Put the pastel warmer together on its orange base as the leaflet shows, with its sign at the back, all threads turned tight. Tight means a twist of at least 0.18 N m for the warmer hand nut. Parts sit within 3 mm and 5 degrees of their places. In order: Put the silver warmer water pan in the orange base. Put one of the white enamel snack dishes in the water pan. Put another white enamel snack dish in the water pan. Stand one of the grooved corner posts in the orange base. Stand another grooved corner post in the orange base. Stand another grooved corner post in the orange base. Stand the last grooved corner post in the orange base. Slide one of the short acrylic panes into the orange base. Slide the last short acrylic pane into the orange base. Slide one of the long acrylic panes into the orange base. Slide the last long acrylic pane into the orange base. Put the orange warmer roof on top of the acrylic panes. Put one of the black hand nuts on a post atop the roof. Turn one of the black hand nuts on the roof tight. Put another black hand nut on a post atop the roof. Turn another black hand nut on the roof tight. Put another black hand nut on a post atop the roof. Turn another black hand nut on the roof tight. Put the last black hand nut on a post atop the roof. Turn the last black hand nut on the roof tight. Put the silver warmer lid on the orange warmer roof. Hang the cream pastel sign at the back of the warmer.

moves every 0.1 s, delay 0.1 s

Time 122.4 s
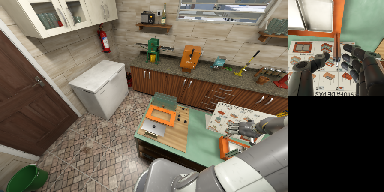C546 R677681328513594531408499540037t500469676i530529678m500529678r470528678e604550270

R498466501
R496467503500501500500t500505500i500496500m500495500r500496500
R489477509500504501500t500511500i500489500m500488500r500489500
R480490515499506502500t500507498i500497499m500496499r500496499
R469498523498509502500t500503500i500498500m500497500r500498500
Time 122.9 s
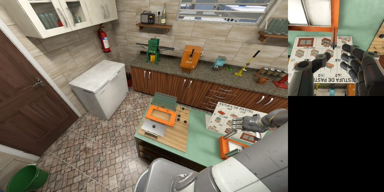C546 R672668332514594530411499545022t500476676i530522678m500521678r470522678e594543271

R461500530498512502500t500502500i500499500m500498500r500499500
R456503532497513503500t500511497i500493499m500493499r500493499
R456504533497514503500t500502500i500498500m500497500r500497500
R456505533498514503500t500501500r500499500
R456505533498513503500t500508498i500496499m500495499r500496499
